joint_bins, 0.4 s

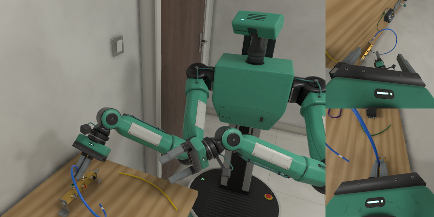R joints 61 -13 43 91 -29 -86 -54, 759 -464 134, 69 -22 -69, 0 -95 30, 5. L joints 69 9 -62 92 -141 50 132, 692 -173 192, 61 -71 -35, 39 -11 91, 110. Torso joints 496. Camera 1265 35 721, -82 -33 -47, -37 93 0

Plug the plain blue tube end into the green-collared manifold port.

134 126 147 130 135 141 162 0 128 128 128 128 128 128 128 255 128
